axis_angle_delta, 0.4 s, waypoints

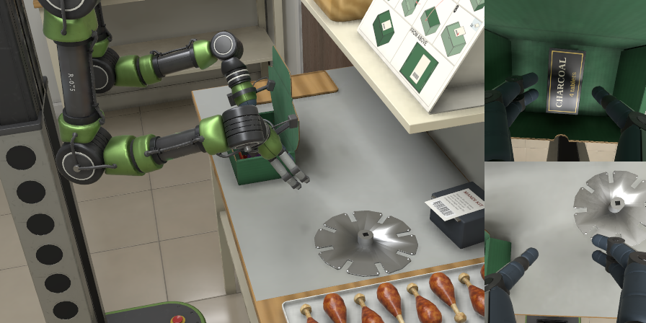R 471 -220 141, 55 9 -83, 5 -100 -7, 70, tips 0 -44 145, 12 42 147, -12 43 146. L 442 72 80, 22 -1 -97, 0 -100 0, 70, tips 0 44 145, 12 -43 147, -12 -43 146. Base. Camera 183 -1478 996, 11 84 -54, 98 -18 -7

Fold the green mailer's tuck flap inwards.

right position: -0.1 0.0 0.0; gripper: 7.0; thumb: 0.0 0.0 0.0; index: 0.0 0.0 0.0; middle: 0.0 0.0 0.0
left position: -2.8 3.8 6.0; rotation: -0.22 -0.97 -0.08 11.2; gripper: 7.0; thumb: 0.0 0.0 0.0; index: 0.0 0.0 0.0; middle: 0.0 -0.1 0.0
base: 0.0 0.0 0.0
